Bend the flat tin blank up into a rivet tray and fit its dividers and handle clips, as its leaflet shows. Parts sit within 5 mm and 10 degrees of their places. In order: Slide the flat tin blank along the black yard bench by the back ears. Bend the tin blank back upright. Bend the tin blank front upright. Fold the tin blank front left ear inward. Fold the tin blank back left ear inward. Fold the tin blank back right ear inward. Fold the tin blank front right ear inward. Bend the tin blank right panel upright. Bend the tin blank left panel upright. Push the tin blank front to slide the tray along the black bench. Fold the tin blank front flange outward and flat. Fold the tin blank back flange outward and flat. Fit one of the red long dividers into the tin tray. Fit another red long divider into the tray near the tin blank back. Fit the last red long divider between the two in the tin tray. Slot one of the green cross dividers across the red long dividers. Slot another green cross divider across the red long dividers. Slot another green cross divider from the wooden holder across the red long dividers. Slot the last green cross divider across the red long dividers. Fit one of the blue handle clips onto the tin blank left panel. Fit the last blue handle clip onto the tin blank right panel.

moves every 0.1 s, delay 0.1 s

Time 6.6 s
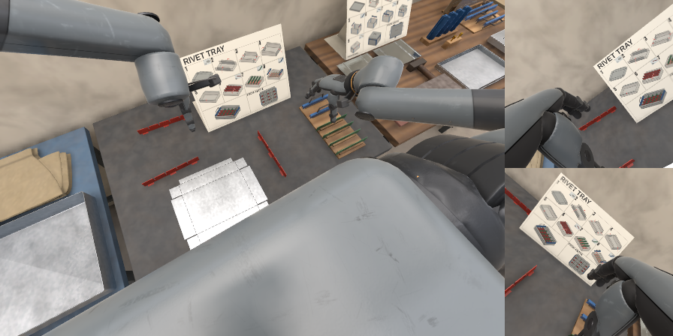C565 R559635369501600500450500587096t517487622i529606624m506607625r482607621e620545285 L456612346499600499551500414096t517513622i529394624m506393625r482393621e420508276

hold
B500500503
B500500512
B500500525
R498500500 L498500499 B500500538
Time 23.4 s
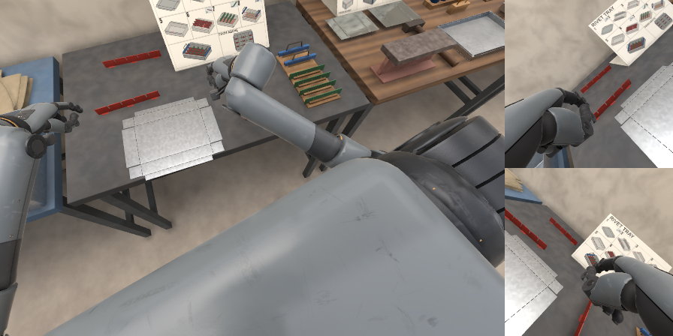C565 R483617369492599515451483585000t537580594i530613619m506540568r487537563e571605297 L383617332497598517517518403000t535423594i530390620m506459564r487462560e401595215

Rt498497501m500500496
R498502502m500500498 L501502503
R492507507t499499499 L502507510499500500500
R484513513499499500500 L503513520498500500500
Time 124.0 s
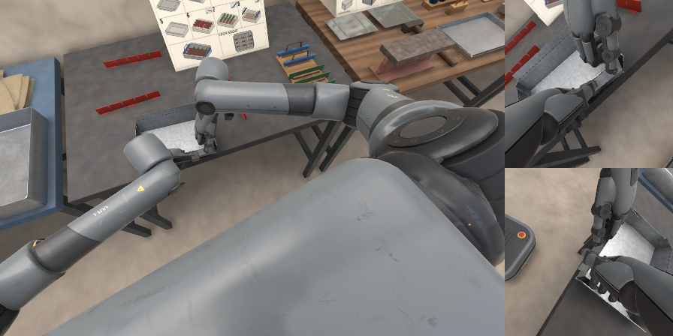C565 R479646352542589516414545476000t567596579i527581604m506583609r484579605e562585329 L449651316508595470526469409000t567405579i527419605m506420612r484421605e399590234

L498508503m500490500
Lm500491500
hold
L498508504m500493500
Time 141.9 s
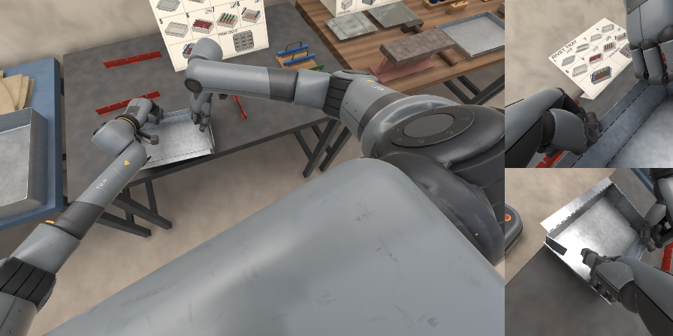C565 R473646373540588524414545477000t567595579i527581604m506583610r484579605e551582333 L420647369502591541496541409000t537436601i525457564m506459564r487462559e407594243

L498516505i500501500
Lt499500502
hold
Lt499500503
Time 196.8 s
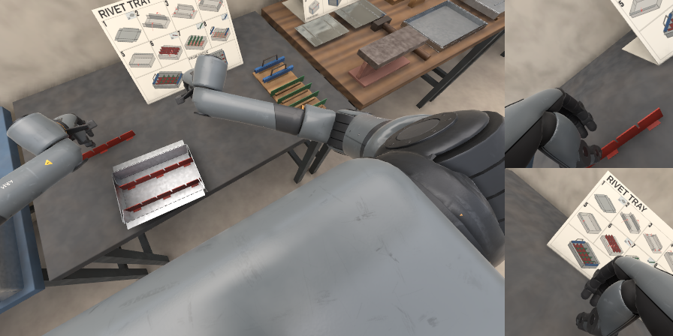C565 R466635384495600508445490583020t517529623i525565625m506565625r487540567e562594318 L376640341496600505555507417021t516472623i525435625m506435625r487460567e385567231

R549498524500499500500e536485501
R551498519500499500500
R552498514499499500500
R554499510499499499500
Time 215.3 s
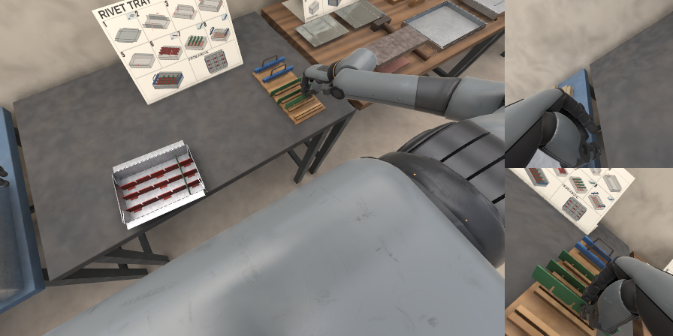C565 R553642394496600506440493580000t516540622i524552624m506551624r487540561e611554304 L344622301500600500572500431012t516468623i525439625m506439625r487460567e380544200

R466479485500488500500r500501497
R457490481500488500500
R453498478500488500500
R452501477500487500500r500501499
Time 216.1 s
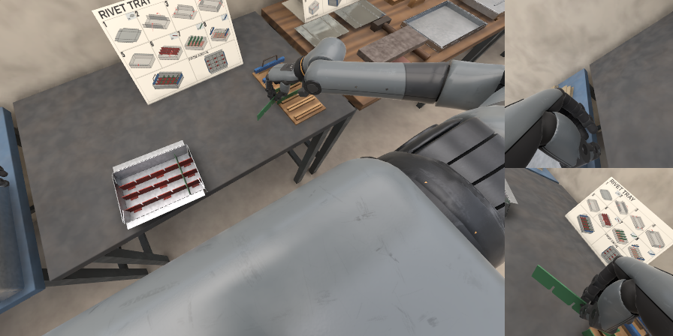C565 R517635377495600504414493551000t516540622i524552624m506551624r487542557e605560310 L344622301500600500572500431012t516468623i525439625m506439625r487460567e380544200

R455502474500484501500
R455501473500484500500
R455501472500485500500
R456502471500485500500
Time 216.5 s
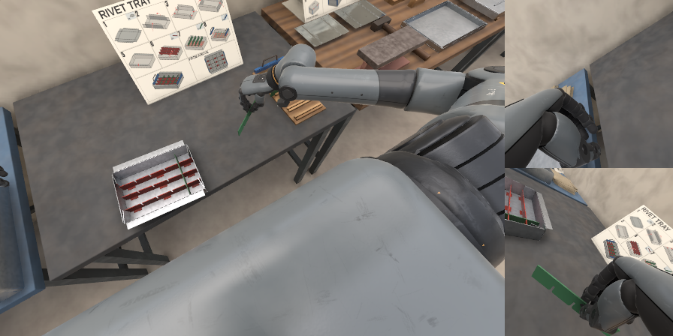C565 R498636366494600503405493529000t516540622i524552624m506551624r487542557e597569316 L344622301499600500572500431012t516468623i525439625m506439625r487460567e380544200

R457502471500484501500
R457501470500484501500
R458501470500485500500
R458502469500485500500
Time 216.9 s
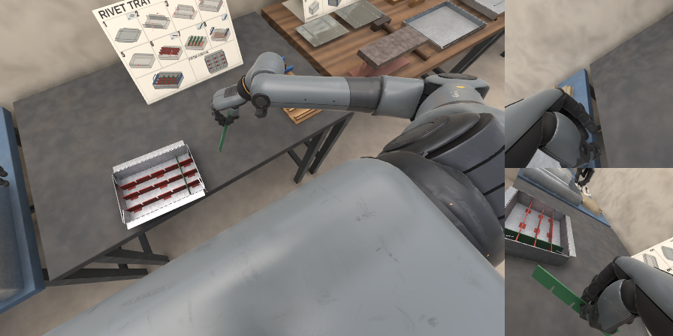C565 R479637353493600501400493506000t516540622i524552624m506551624r487542557e586576321 L344622301500600500572500431012t516468623i525439625m506439625r487460567e380544200

R459502469500485500500
R459502467500485500500
R460501467500485501500
R460501466500485501500
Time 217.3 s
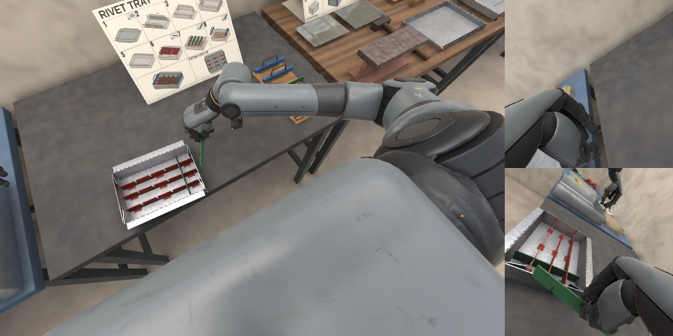C565 R460639339494600500402494483000t516540622i524552624m506551624r487542557e571583325 L344622301500600500572500431012t516468623i525439625m506439625r487460567e380544200

R460502466500485500500
R461502466500485500500
R463501468500486500500
R472500475500490500500
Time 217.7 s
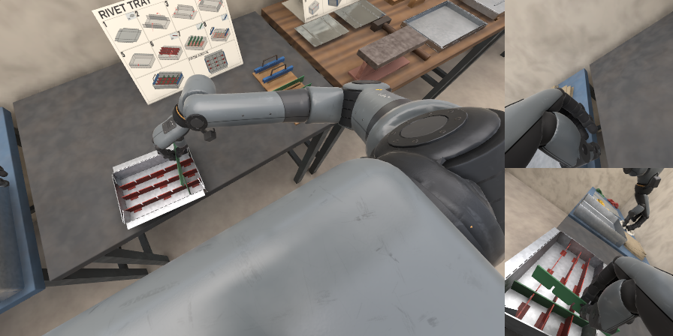C565 R443639324494600498408494461000t516540622i524552624m506551624r487542557e553586328 L344622301500600500572500431012t516468623i525439625m506439625r487460567e380544200

R482500483500493501500
R492500491
R498500498
hold
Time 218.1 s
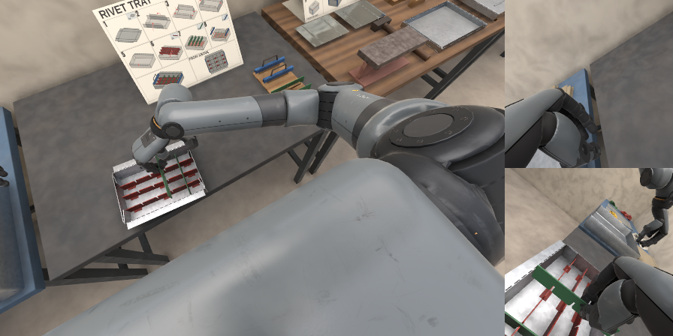C565 R436640318494600498412493453000t516540622i524552624m506551624r487542557e547586328 L344622301500600500572500431012t516468623i525439625m506439625r487460567e380544200

hold
R501506500500501501500
R501512499500502502500
R501516499500501502500
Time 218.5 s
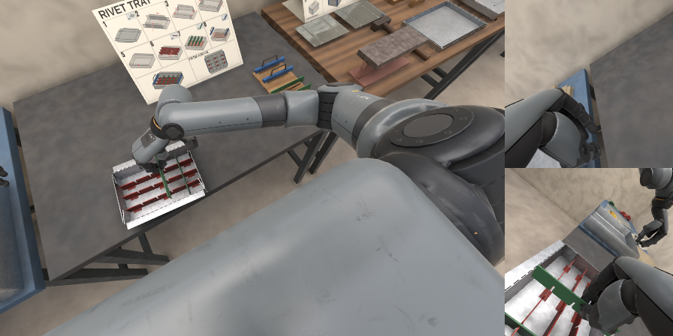C565 R436642318493600498411493454000t516540622i524552624m506551624r487542557e548588327 L344622301500600500572500431012t516468623i525439625m506439625r487460567e380544200

R501516500
R501514500
R500512500
R500512500
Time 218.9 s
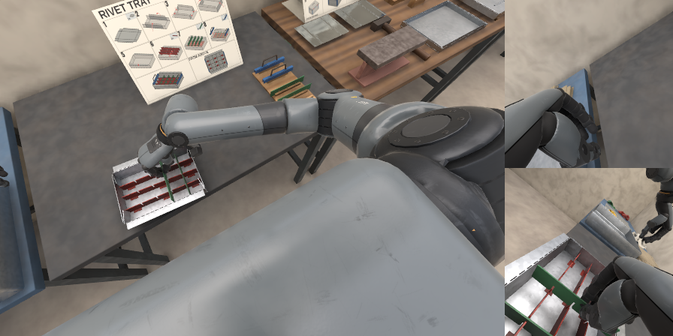C565 R437648318491600498411491454000t516540622i524552624m506551624r487542557e548590325 L344622301500600500572500431012t516468623i525439625m506439625r487460567e380544200

R500513500
R500514500
R500512500
R500507500
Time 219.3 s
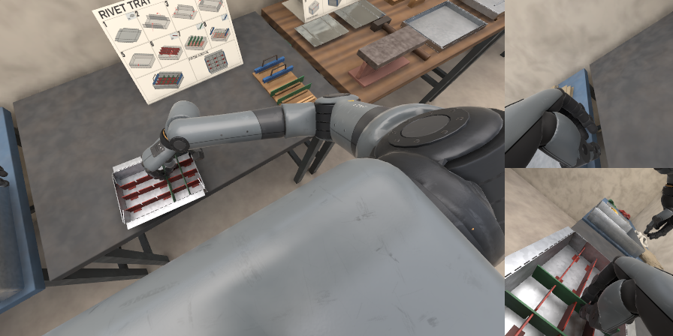C565 R436654318491600498411491454000t516540622i524552624m506551624r487542557e547591323 L344622301500600500572500431012t516468623i525439625m506439625r487460567e380544200

hold
hold
hold
R501502500t505526488i499485493m500487493r500501500
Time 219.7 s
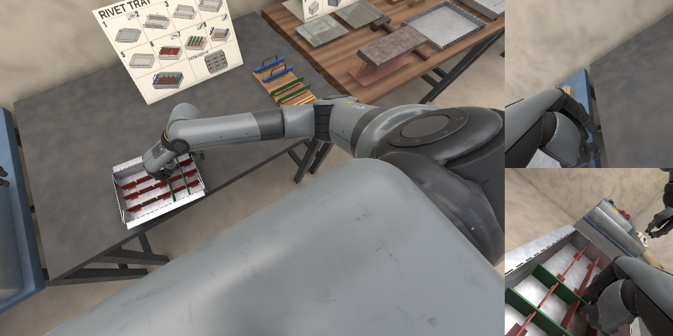C565 R436654318491600498411491454000t516540622i524552624m506551624r487542557e547591324 L344622301500600500572500431012t516468623i525439625m506439625r487460567e380544200

R501501500t501509497i500495498m500495498
Rt500499500i500501500m500501500r500499500
Rt500499500i500501500r500499500
Rt500499500i500502500m500502500
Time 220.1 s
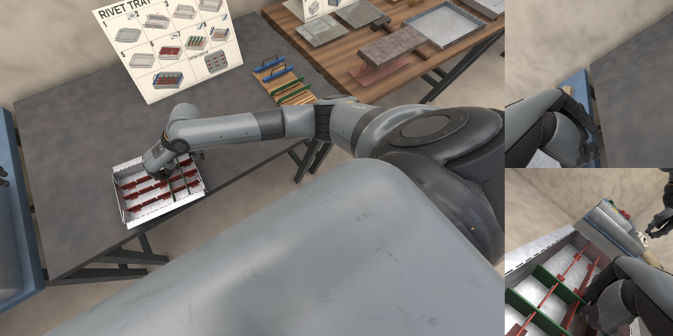C565 R436654318491600498411491454000t516538623i524554625m506553625r487542557e547591323 L344622301500600500572500431012t516468623i525439625m506439625r487460567e380544200

Rt500499500i500502500m500502500
R500500500t500495500i501507500m500507500r500500502
R500498500t500493500i501508500m500508500r500499505
R500491500t501495500i501505500m500506500r500498506
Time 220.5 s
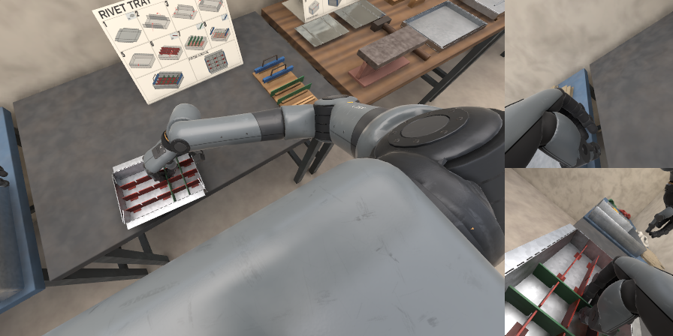C565 R437655318491600498411491454007t516535623i525558624m506558624r487542558e547591323 L344622301500600500572500431012t516468623i525439625m506439625r487460567e380544200

R501482501500501500500t501499500r500499506
R502470502500504500500r500500505
R505463504500506500500t500497501i500503500m500503500
R517469515500509500500
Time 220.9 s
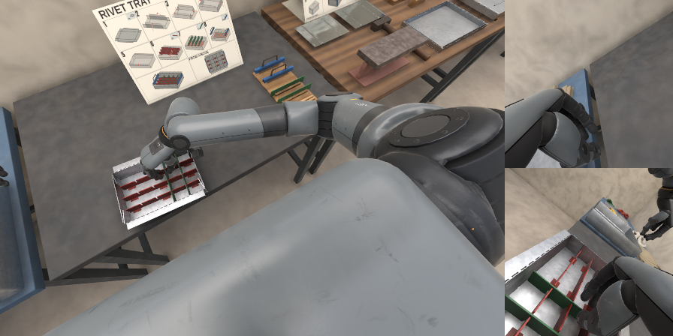C565 R437645318491600498410491458014t517532623i525562624m506562624r487540565e551589325 L344622301500600500572500431012t516468623i525439625m506439625r487460567e380544200

R529481527499511500500r500500501
R537491534499512500500t500499500
R539496535500511499500
R539499535500512499500
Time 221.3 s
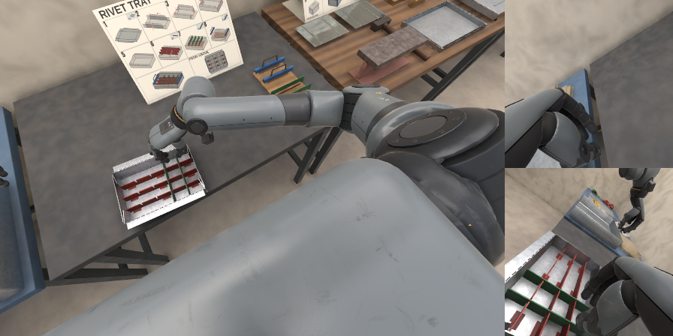C565 R450637330491600499404491473020t517529624i525565624m506565624r487540567e566585326 L344622301500600500572500431012t516468623i525439625m506439625r487460567e380544200

R538499535499514500500
R539499534499515500500
R540499534500515499500
R540499534500515499500
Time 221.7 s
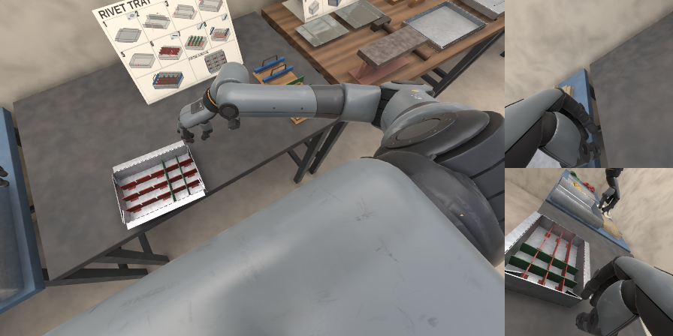C565 R467636345491600500401491494020t517529624i525565624m506565624r487540567e581580322 L344622301500600500572500431012t516468623i525439625m506439625r487460567e380544200

R540498534500515500500
R540499533500515500500
R540499532500515499500
R541499532500516499500e521482492
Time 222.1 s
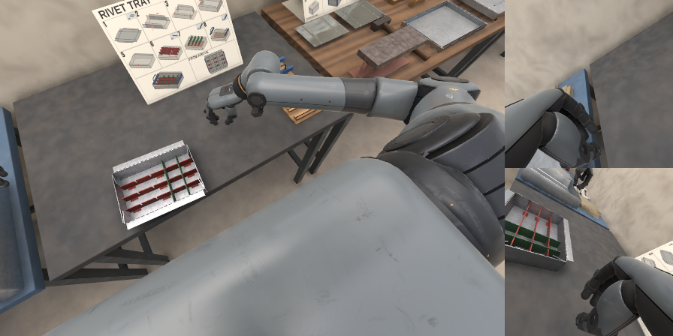C565 R484636360492600502402491517020t517529624i525565624m506565624r487540567e592573317 L344622301500600500572500431012t516468623i525439625m506439625r487460567e380544200

R542499532500516499500
R542499532499516500500
R541498532499516500500
R542498531500516499500
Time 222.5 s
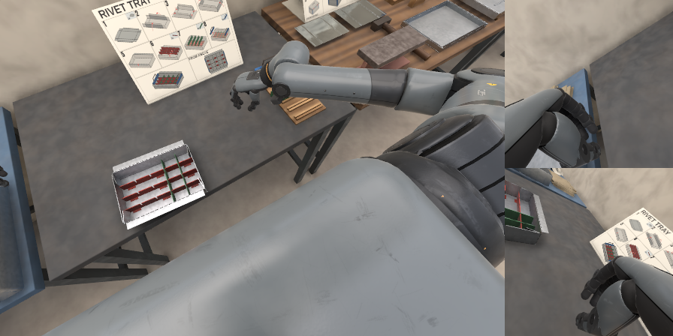C565 R503635374493600503409492540020t517529624i525565624m506565624r487540567e600566314 L344622301500600500572500431012t516468623i525439625m506439625r487460567e380544200

R543498531500515499500
R543499530500516500500
R542499530500516500500
R543499529500514499500
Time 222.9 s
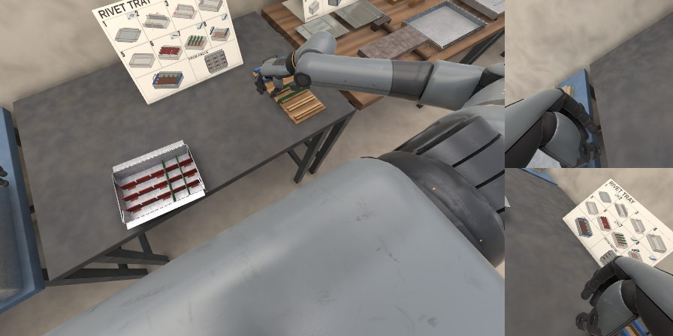C565 R521634387494600505421492560020t517529624i525565624m506565624r487540567e605561310 L344622301500600500572500431012t516468623i525439625m506439625r487460567e380544200

R544499529500514499500
R542501527500514499500
R537505524500513500500
R525510517500510500500
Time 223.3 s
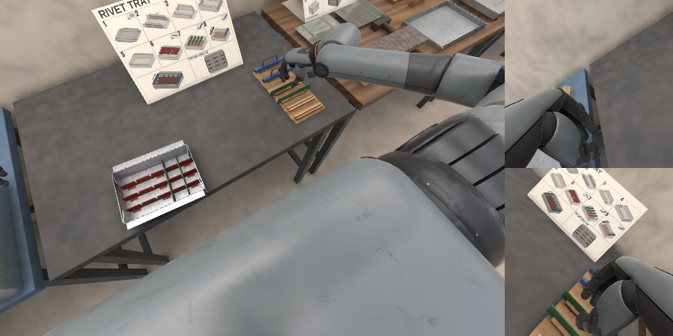C565 R540634399496600505435493575020t517529624i525565624m506565624r487540567e606558309 L344622301500600500572500431012t516468623i525439625m506439625r487460567e380544200

R513514508500507499500
R505510503500504499500
hold
hold
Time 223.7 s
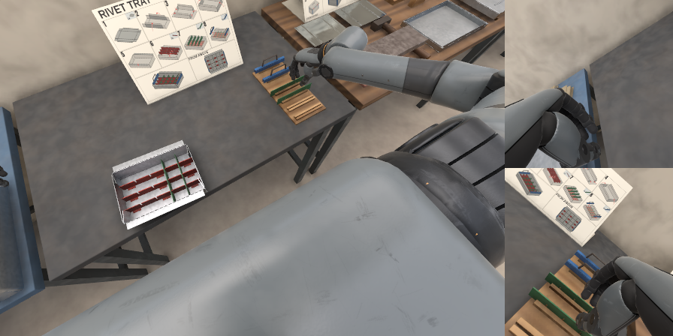C565 R545638403497600506442493581020t517529624i525565624m506565624r487540567e606562309 L344622301500600500572500431012t516468623i525439625m506439625r487460567e380544200

hold
hold
R502508501
R505516503500501500500
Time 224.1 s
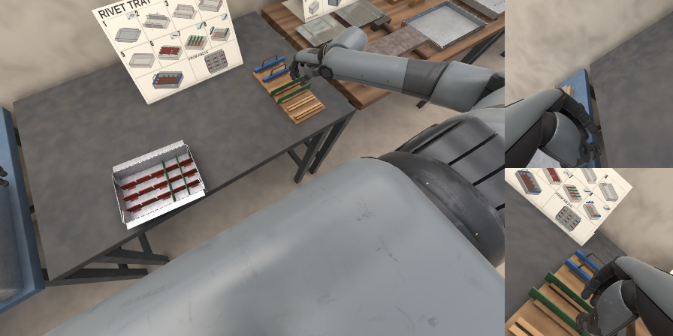C565 R546639403497600506442493581020t517529624i525565624m506565624r487540567e605563309 L344622301500600500572500431012t516468623i525439625m506439625r487460567e380544200

R506522503
R505523502500501500500t500503500i500498500m500497500
R503521501t500505500i500496500m500495500
R501516501t500505500i500496500m500495500
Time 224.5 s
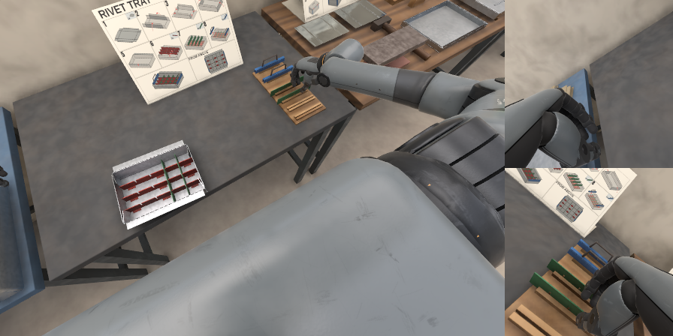C565 R548649404497600505443494582015t517531624i525563625m506562625r487540567e603568309 L344622301500600500572500431012t516468623i525439625m506439625r487460567e380544200

R500509500t500505500i500495500m500495500
Rt500505500i500495500m500495500
R500500500t500505500i500495500m500495500
Rt500505500i500495500m500495500
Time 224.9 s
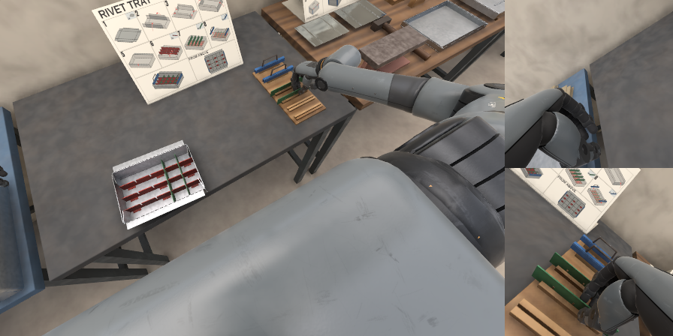C565 R548651404497600506443494582003t517537624i524557625m506556625r487540567e602570309 L344622301500600500572500431012t516468623i525439625m506439625r487460567e380544200

Rt500505500i500495500m500495500
Rt501506498i500497499m500497499
Rt503521491i499491496m500491495r500500498
Rt505533482i499484492m500485490r500500497
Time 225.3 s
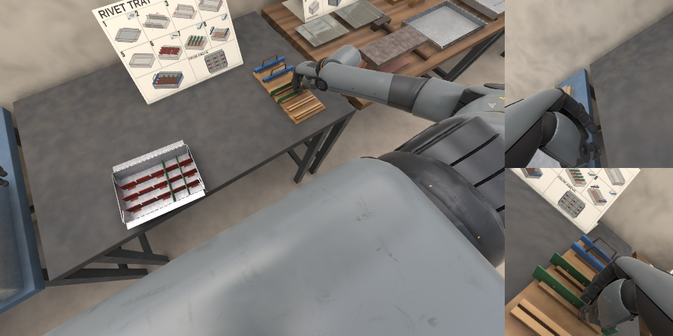C565 R548651404497600506443494582000t517541623i524554624m506553625r487540566e602570309 L344622301500600500572500431012t516468623i525439625m506439625r487460567e380544200

R500498500t506536479i499482491m500483489r500500497
R500491500i498481491m500482489r500500497
R500482500t506535480r500500497
R499470499500497500500r500500497
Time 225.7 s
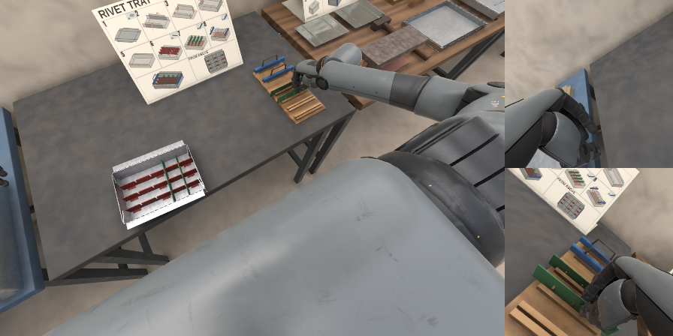C565 R548646404497600506443493582000t517542623i524554624m506553624r487540562e603568309 L344622301500600500572500431012t516468623i525439625m506439625r487460567e380544200

R495463496500494500500r500500497
R482467489501491500500
R468478481500489500500r500501497
R459490476500489500500
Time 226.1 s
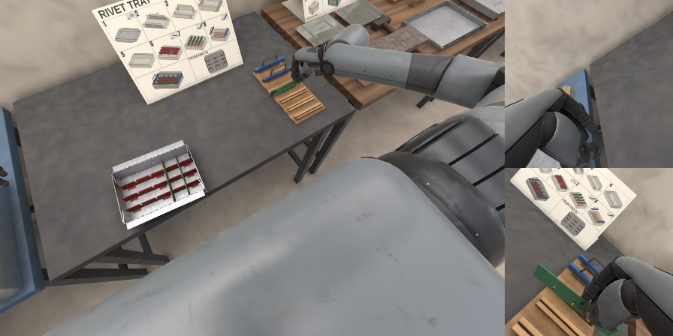C565 R540634400496600506433493574000t517542623i524554624m506553624r487541559e606558310 L344622301500600500572500431012t516468623i525439625m506439625r487460567e380544200

R456498474500489500500
R455502473500488501500r500501499
R455502472501487501500
R456501472501487500500
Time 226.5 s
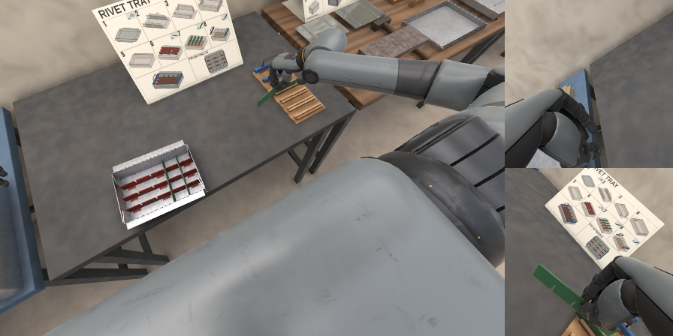C565 R521634388495600506421492561000t517542623i524554624m506553624r487542557e604563311 L344622301500600500572500431012t516468623i525439625m506439625r487460567e380544200

R456502471500486500500
R456501471500485500500
R456502470501485500500
R457501470501486501500
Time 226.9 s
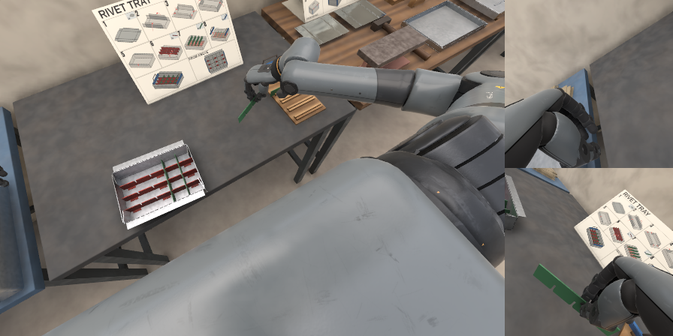C565 R502635375494600506410492543000t517542623i524554624m506553624r487542557e598569314 L344622301500600500572500431012t516468623i525439625m506439625r487460567e380544200

R458501469500486501500
R458501469500486500500
R458502469501486500500
R459502468501486500500
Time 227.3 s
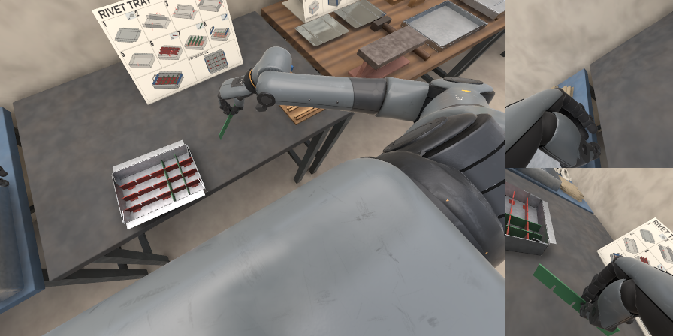C565 R483636362493600505403492523000t517542623i524554624m506553624r487542557e590576318 L344622301500600500572500431012t516468623i525439625m506439625r487460567e380544200

R459502467501486500500
R459501467500486500500
R460501467500486501500
R460501467500486501500
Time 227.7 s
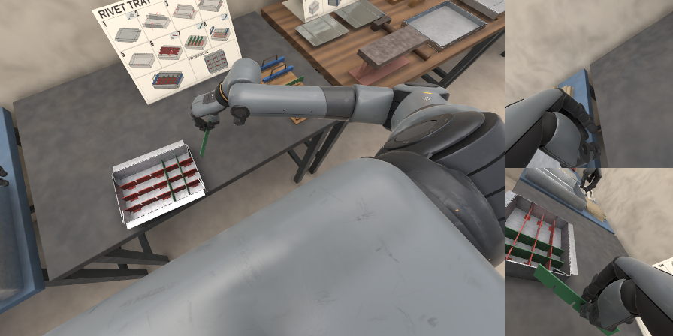C565 R465637348492600504400492502000t517542623i524554624m506553624r487542557e578582322 L344622301500600500572500431012t516468623i525439625m506439625r487460567e380544200

R460502466501486500500
R461501465501486500500
R461501465500487500500
R461501465500487500500
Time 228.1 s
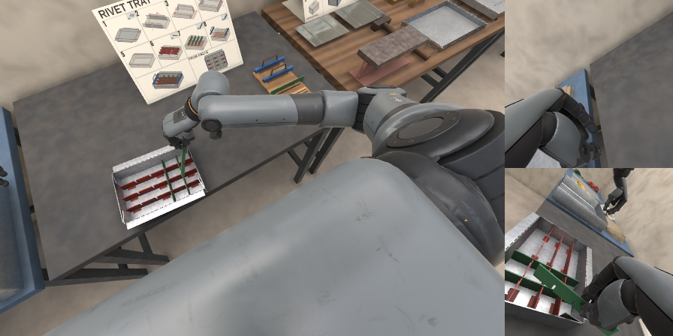C565 R448638333492600503402492481000t517542623i524554624m506553624r487542557e563586325 L344622301500600500572500431012t516468623i525439625m506439625r487460567e380544200

R462502465501486501500
R463502465501486501500
R465501466500487500500
R472500473500490500500
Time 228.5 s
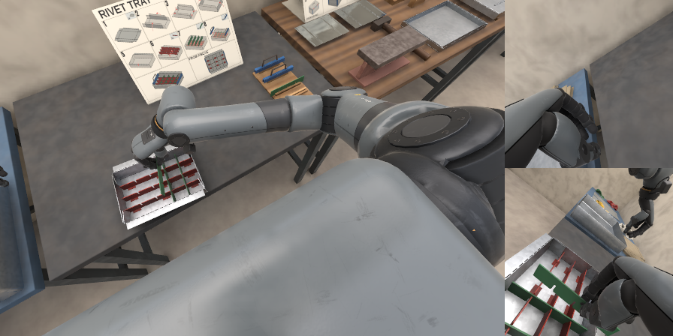C565 R431639317491600502408493461000t517542623i524554624m506553624r487542557e545588326 L344622301500600500572500431012t516468623i525439625m506439625r487460567e380544200

R482500482500494500500t506534481i498480490m500482489r500501500
R492500491
R498500498500499501500
hold
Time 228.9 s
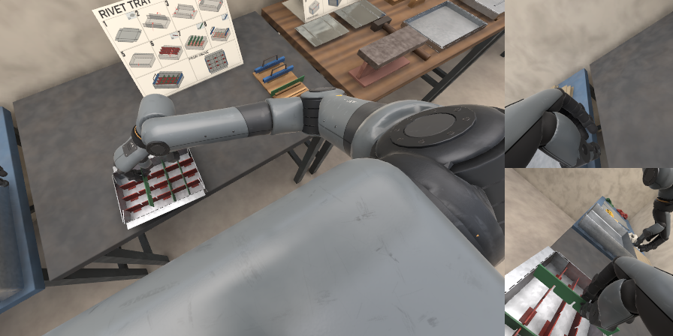C565 R426639313491600502411493456000t517542623i524554624m506553624r486543557e540588326 L344622301500600500572500431012t516468623i525439625m506439625r487460567e380544200

hold
hold
hold
R500502500498498499500
